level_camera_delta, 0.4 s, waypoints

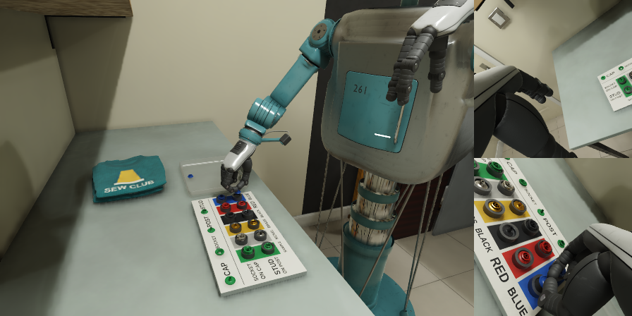R -2 395 667, -2 100 -2, -75 -3 -67, 0, tips 17 37 107, 19 52 108, 7 44 69. L 272 80 435, 0 100 0, 83 0 56, 96, tips 15 12 123, 21 -106 124, 4 -106 125. Base. Camera 429, 0 41 91, 100 0 0

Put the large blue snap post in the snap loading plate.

R499504500499499500500t501502498i500497499m500500500 L500500500 B500500500
